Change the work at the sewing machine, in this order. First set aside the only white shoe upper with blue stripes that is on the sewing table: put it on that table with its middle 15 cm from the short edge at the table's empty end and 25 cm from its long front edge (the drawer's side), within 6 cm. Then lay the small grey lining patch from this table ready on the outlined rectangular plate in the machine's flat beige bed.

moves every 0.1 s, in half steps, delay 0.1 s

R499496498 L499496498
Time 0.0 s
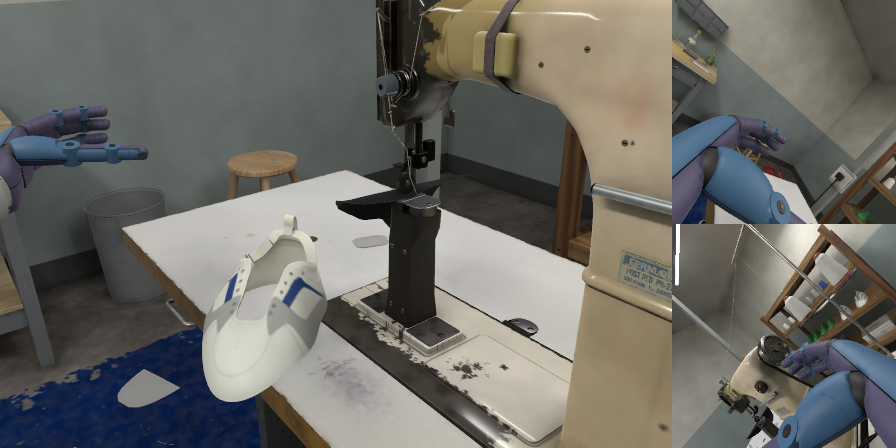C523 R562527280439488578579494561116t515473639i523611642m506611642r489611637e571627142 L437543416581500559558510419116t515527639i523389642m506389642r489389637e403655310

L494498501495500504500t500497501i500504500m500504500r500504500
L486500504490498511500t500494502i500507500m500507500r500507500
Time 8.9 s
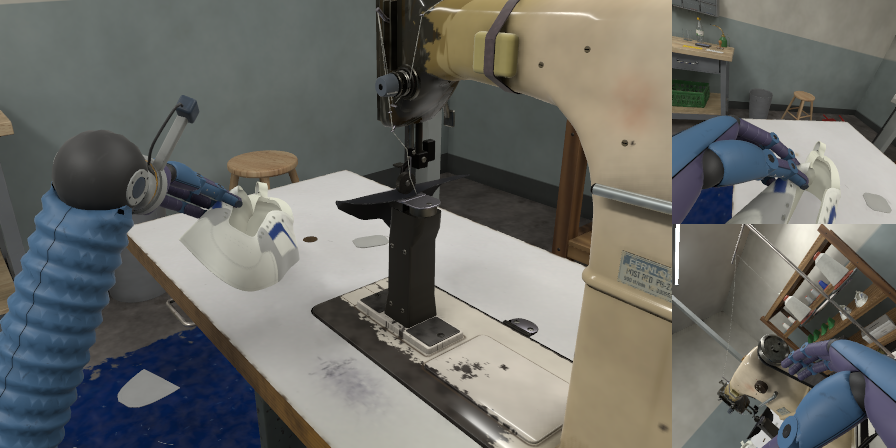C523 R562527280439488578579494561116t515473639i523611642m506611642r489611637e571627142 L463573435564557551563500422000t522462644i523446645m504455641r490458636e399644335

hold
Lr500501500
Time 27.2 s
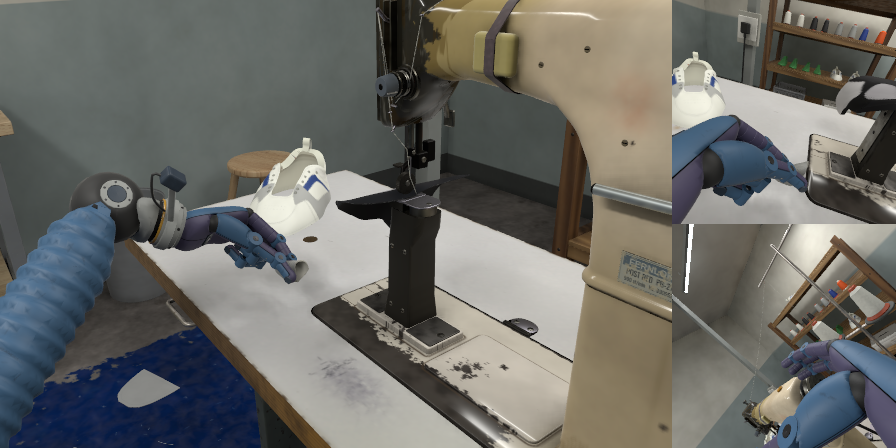C523 R562490280439488578579494561116t515473639i523611642m506611642r489611637e567586139 L483593421576558470463500407000t519463644i515448641m507462565r491464557e395613313

L557496406499490498500t499473494i505529486m500500499e504522424
L560496407499488498500t498482497i503522491r500499499e458510444
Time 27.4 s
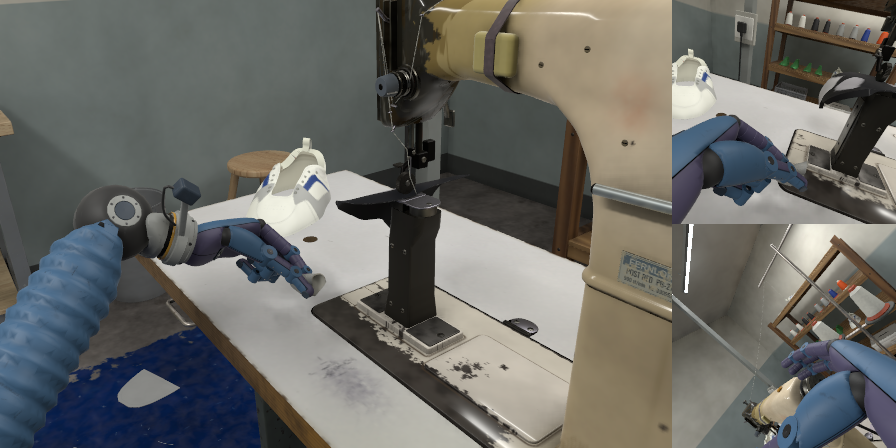C523 R562490280439488578579494561116t515473639i523611642m506611642r489611637e567586139 L489593411577557473466500406000t518463644i515448641m507462565r491464557e398616304

L560496407500488500500t498484497i503519492r500500499e443504455
L558498407500490500500m500501500e454502459
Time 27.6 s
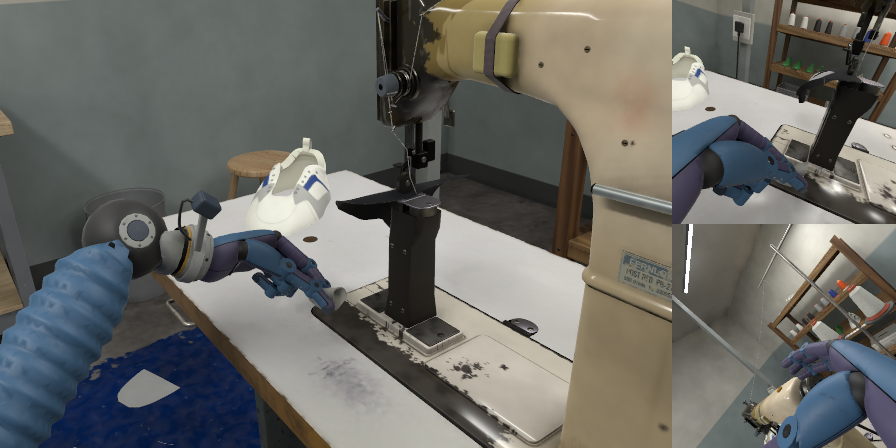C523 R562490280439488578579494561116t515473639i523611642m506611642r489611637e567586139 L495593402578558476471500404000t518464644i514448642m507462565r491463557e395618297

L560498407499490498500r500501501e468502461
L563496410498488501500e468500472
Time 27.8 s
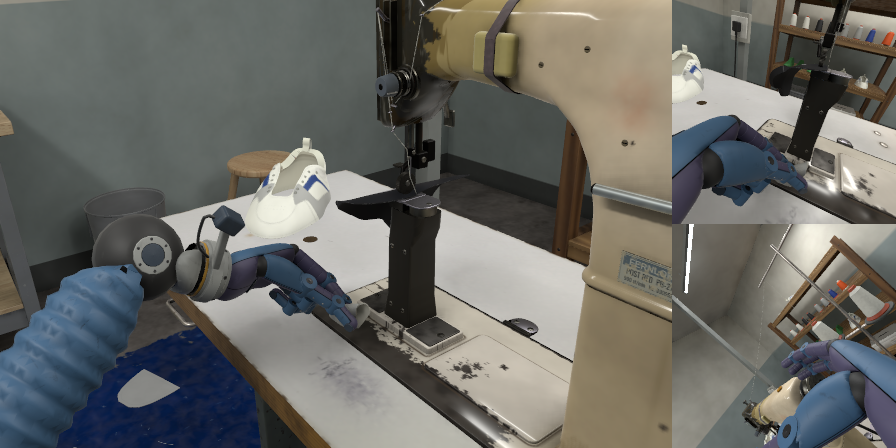C523 R562489280439488578579494561116t515473639i523611642m506611642r489611637e567586139 L502593392579558479475500403000t518464644i514448642m507462565r491463556e390618293

L569496413499486503500e476498489
L579494425501482502500t498480497i504522491m500500501e510504489
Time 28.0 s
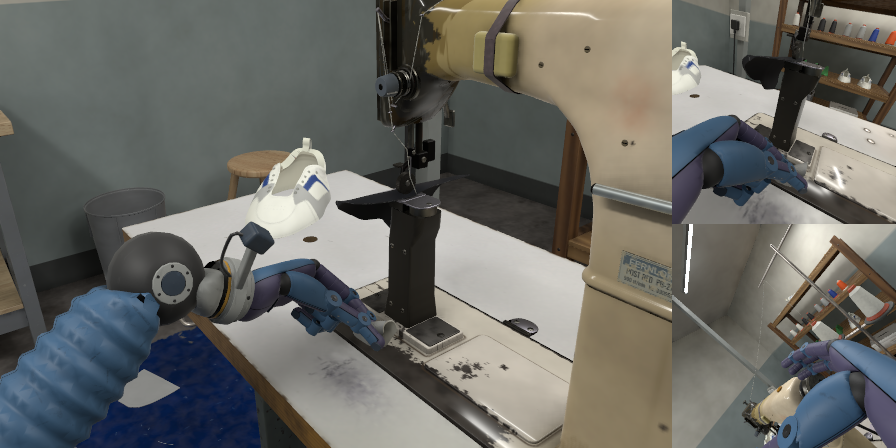C523 R562490280439488578579494561116t515473639i523611642m506611642r489611637e567586139 L509593383580558483479500402000t518464644i514448642m507463565r491464557e387618289

L589494438500480504500t499481498i504520492e542508497
L598492464499476509500t499482498e563504530
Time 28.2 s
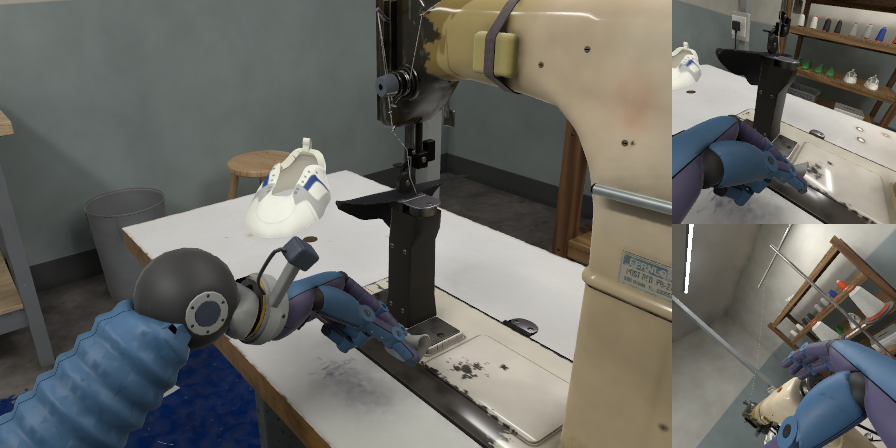C523 R562490280439488578579494561116t515473639i523611642m506611642r489611637e567586139 L518593376580559489486499401000t518464644i514448642m507463565r491464557e387618288

L601490491501474513500t499480497i504522490e575498559
L587504506501476513500t498476495i503526487e573498553
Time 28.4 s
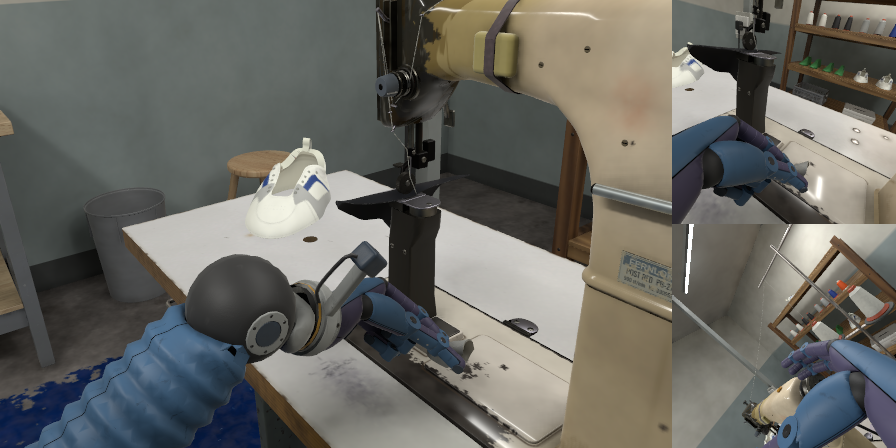C523 R562489280439488578579494561116t515473639i523611642m506611642r489611637e567586139 L528592374578562496495499400000t519464644i516448643m507462566r491464557e393619290

L568518510502480510500t499472494i504530485e553494547
L535526507501488506500t498480496i503523489m500500499e523496527
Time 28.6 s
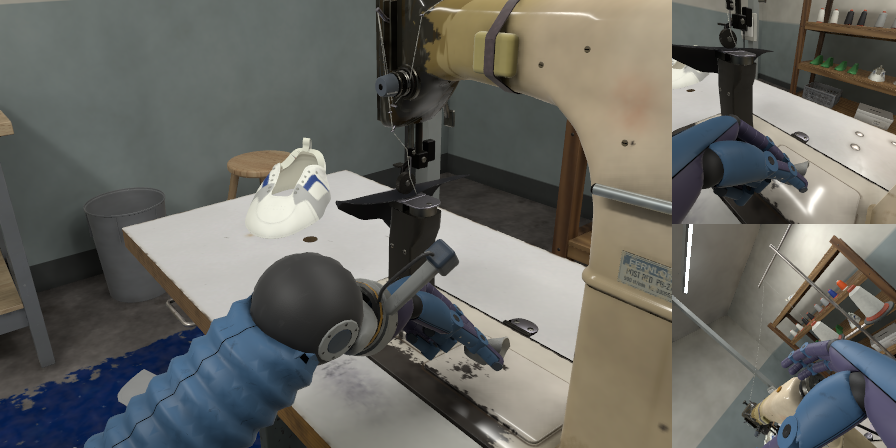C523 R562490280439488578579494561116t515473639i523611642m506611642r489611637e567586139 L537594375576566502504499400000t519463644i516448643m507462566r491464557e401618296

L511524504t498483497i502521491
L499516503
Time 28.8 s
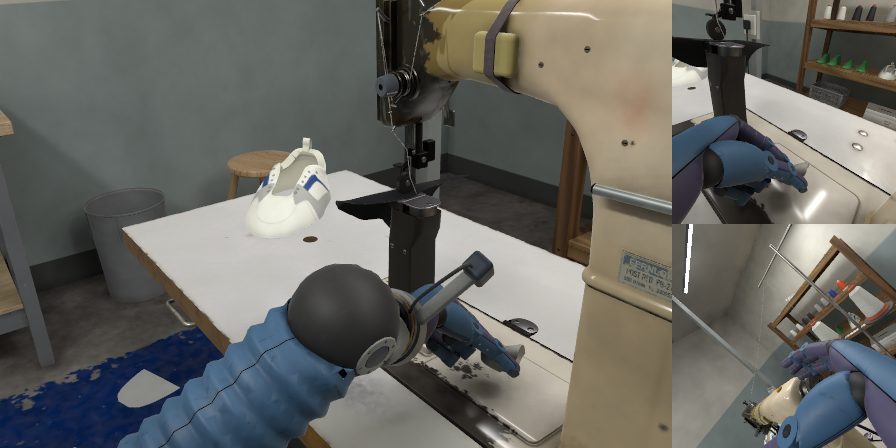C523 R562490280439488578579494561116t515473639i523611642m506611642r489611637e567586139 L540597376574567505507500400000t519464644i516448643m506462566r491464557e404618300

R496496500 Lm500501500
hold
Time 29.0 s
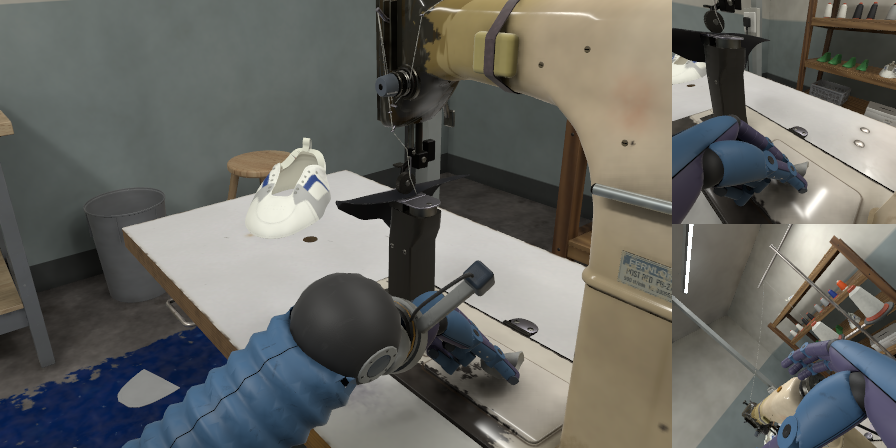C523 R562490279439488578579494561116t515473639i523611642m506611642r489611637e567586139 L540598376574567505507500400000t518464644i515448643m506462565r491464557e403618299

L499498498
hold
R497496499 Lt498485498i503518492m500501501r500501501
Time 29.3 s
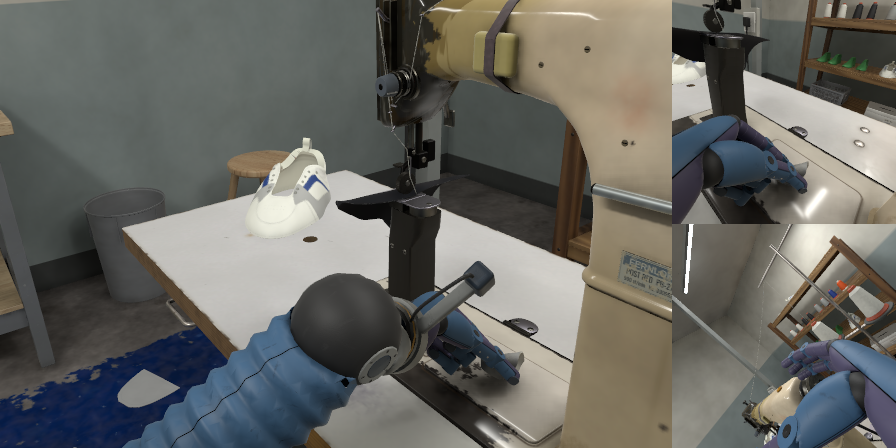C523 R562490280439488578579494561116t515473639i523611642m506611642r489611637e567586139 L540599376574567505507500400000t518464644i515448643m506463565r491464557e404618299

Lt497501501i501504497m500501502r500502505
L498496501t497517501i500488499m500504509r500502506
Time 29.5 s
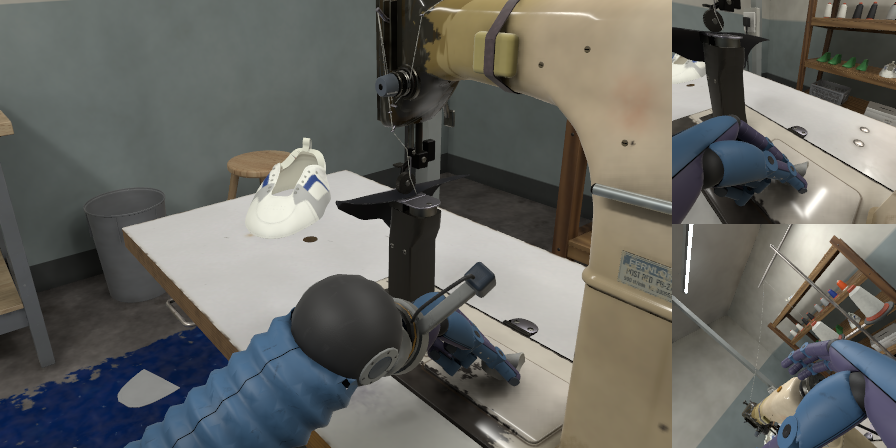C523 R562490280439488578579494561116t515473639i523611642m506611642r489611637e567586139 L540599376574567505507500400000t518464644i515448643m506463566r491465558e404618299

Lt497522500i500483499m500502513r501504509
Lt497521499i500482500m500501511r501503508
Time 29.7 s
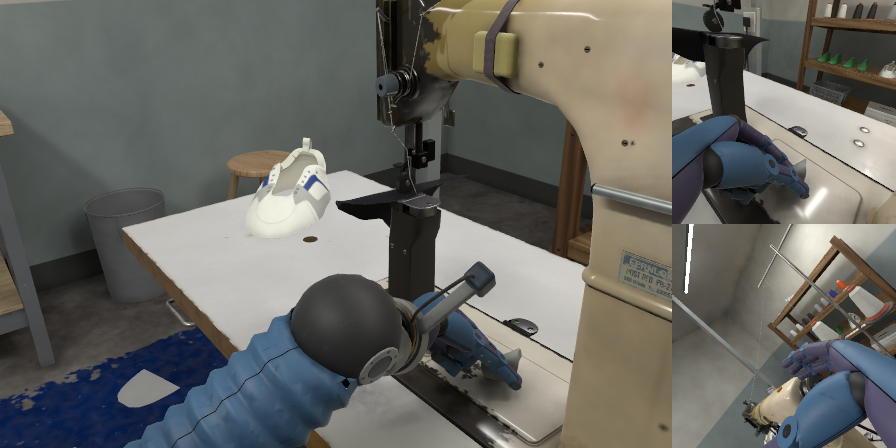C523 R562490280439488578579494561116t515473639i523611642m506611642r489611637e567586139 L540598376574567505507500400005t517474645i515441642m506466570r491467563e404618299

Lt498511499i500491500r500501506
Lt499503500i500498501
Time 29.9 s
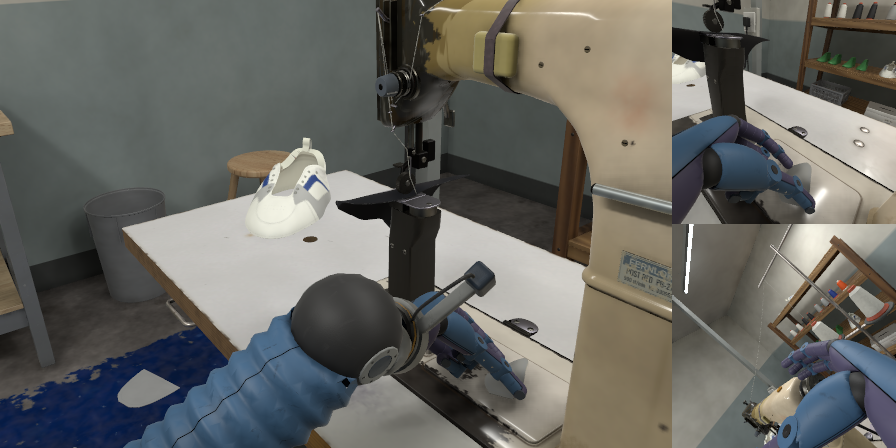C523 R562490280439488578579494561116t515473639i523611642m506611642r489611637e567586139 L540598376574567505507500400024t516486644i515429642m506466577r492469569e404618299

Lt499500500i500502501m501499503
Li500502500
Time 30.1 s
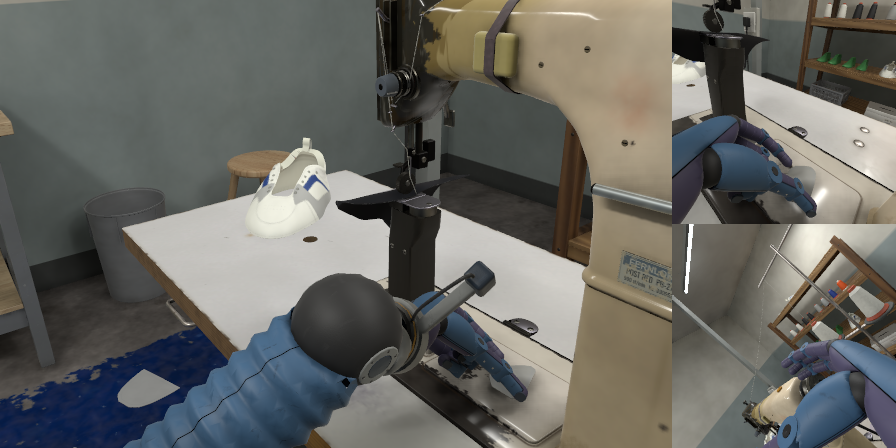C523 R562490280439488578579494561116t515473639i523611642m506611642r489611637e567586139 L540598376574567505507500400025t516487644i515429642m506466578r491469570e404618299

hold
hold
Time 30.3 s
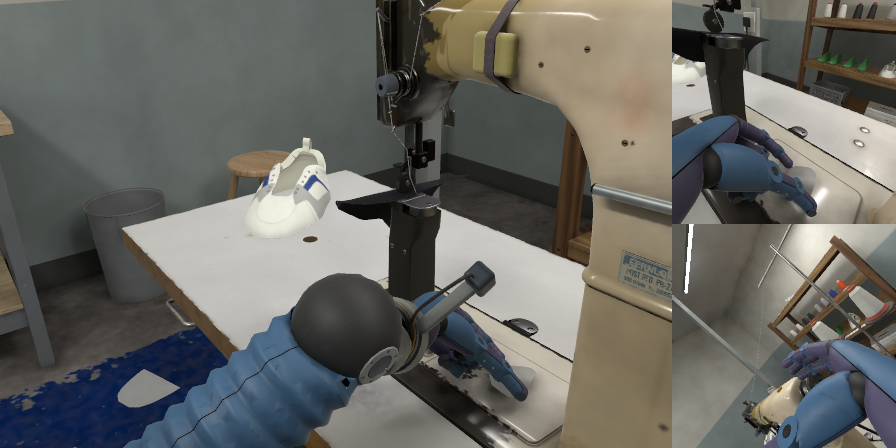C523 R562490280439488578579494561116t515473639i523611642m506611642r489611637e567586139 L540598376574567505507500400024t517487644i515430642m506466578r491468570e404618299

Lm500500502
hold
L496498502
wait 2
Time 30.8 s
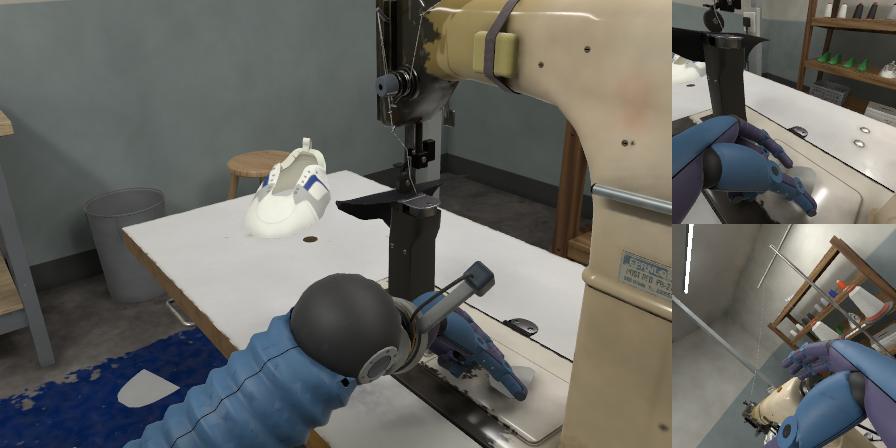C523 R562490280439488578579494561116t515473639i523611642m506611642r489611637e567586139 L540599376574567505507500400024t517487644i515430642m506466578r491468570e404618299

hold
L493472499t498504499i500496500
L486446497501500497500t498507499i500493500
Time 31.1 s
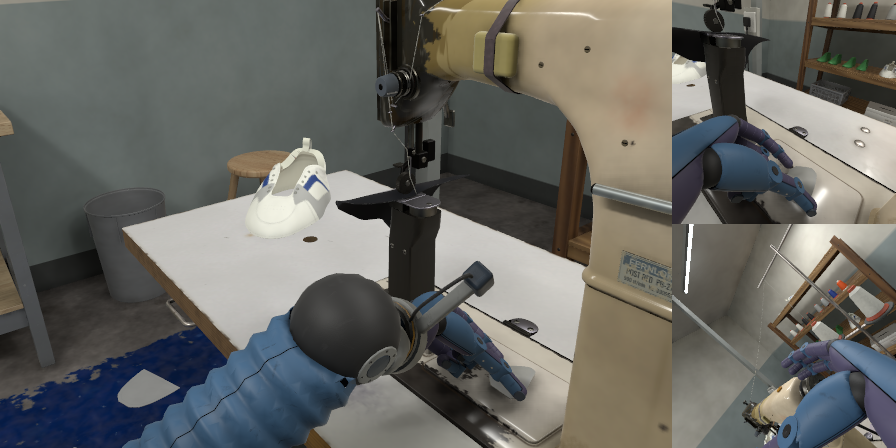C523 R562490280439488578579494561116t515473639i523611642m506611642r489611637e567586139 L540599376574567505507500400024t517487644i515430642m506466578r491468570e403618299

L463428490502500495500t498510499i500490500e485496511
L437428479501500491500t498512498i500489500e459496500
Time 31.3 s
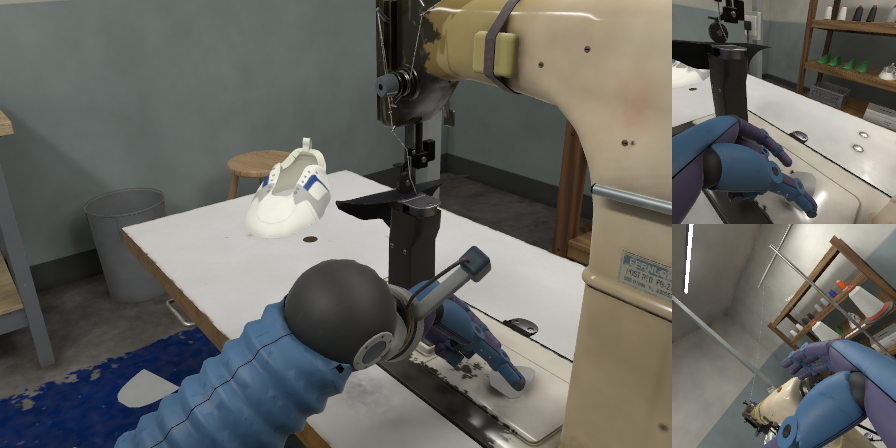C523 R562490280439488578579494561116t515473639i523611642m506611642r489611637e567586139 L539593376575566506507500400028t516489644i515426642m506466579r491468570e404618300

L414436472500500489500t499511498i500491500e432496484
L407450470501500487500e419496468
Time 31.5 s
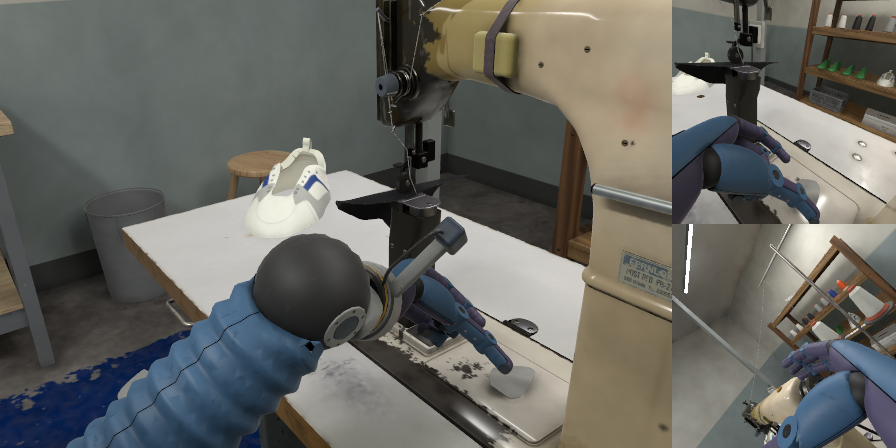C523 R562490280439488578579494561116t515473639i523611642m506611642r489611637e567586139 L533586374576564506508500400039t516497643i515419642m506466580r491468570e400617300

L416464473502500488500e423496468
R498498501 L436474478501500491500e441496473
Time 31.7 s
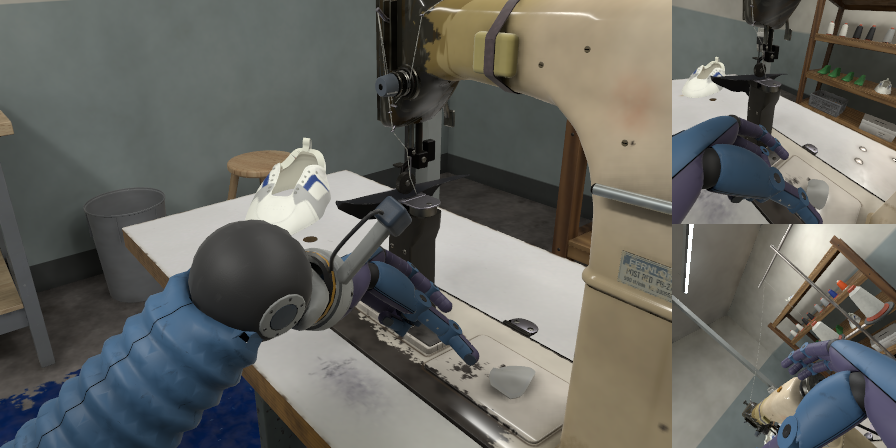C523 R562489279439488578579494561116t515473639i523611642m506611642r489611637e567586139 L523580371579561506508500400047t515502642i515415642m506466580r491468570e391617297

L465484489e468496486
L488492497e489498494
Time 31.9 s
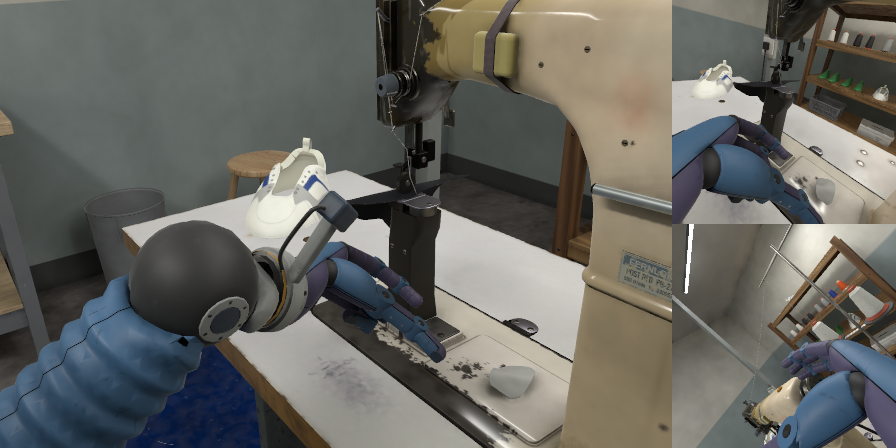C523 R562490279439488578579494561116t515473639i523611642m506611642r489611637e567586139 L517578368581558506508500400048t515503642i515414642m506466580r491468570e384617294

hold
hold
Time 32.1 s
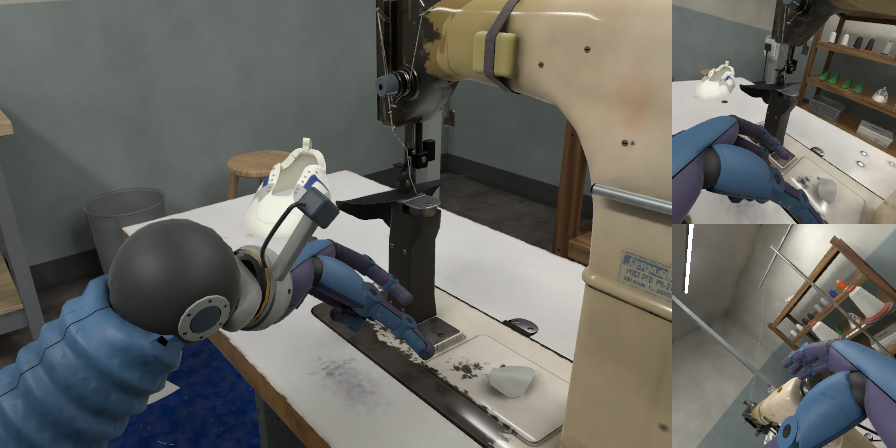C523 R562489280439488578579494561116t515473639i523611642m506611642r489611637e567586139 L515577368582558506508500400048t515503642i515414642m506466580r491468570e383616294

hold
hold
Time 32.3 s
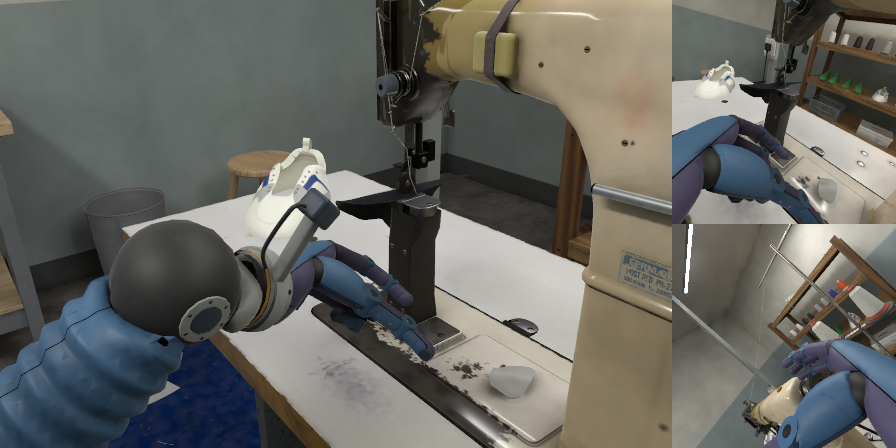C523 R562490280439488578579494561116t515473639i523611642m506611642r489611637e567586139 L515577368581558506508500400048t515503642i515414642m506466580r491468570e383616293

hold
hold
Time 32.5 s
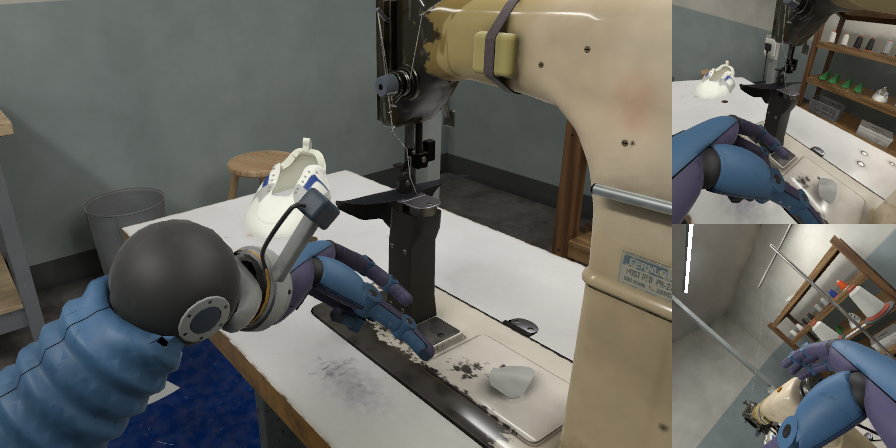C523 R562490280439488578579494561116t515473639i523611642m506611642r489611637e567586139 L515577368581558506508500400048t515503642i515414642m506466580r491468570e383616293

hold
hold
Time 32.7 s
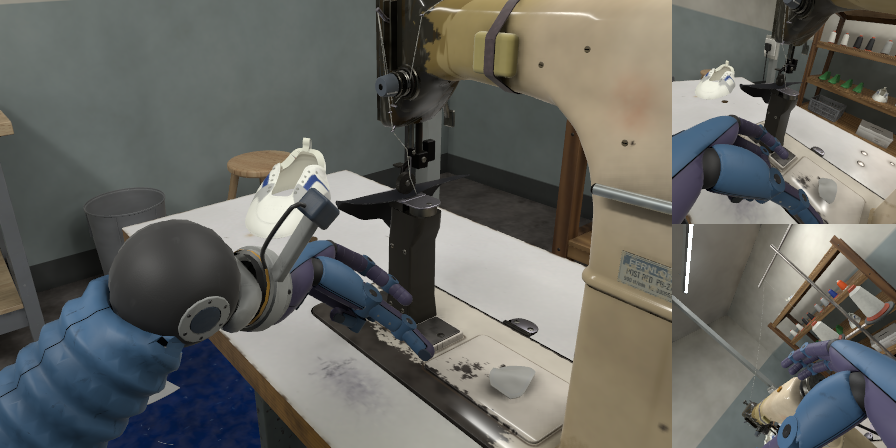C523 R562490280439488578579494561116t515473639i523611642m506611642r489611637e567586139 L515577368581558506508500400048t515503642i515414642m506466580r491468570e383616293

hold
hold
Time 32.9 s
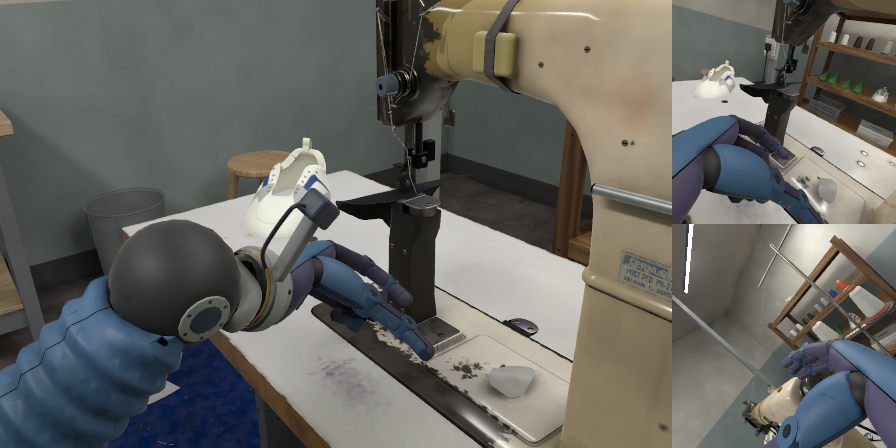C523 R562490280439488578579494561116t515473639i523611642m506611642r489611637e567586139 L515577368581558506508500400048t515503642i515414642m506466580r491468570e383616293

done
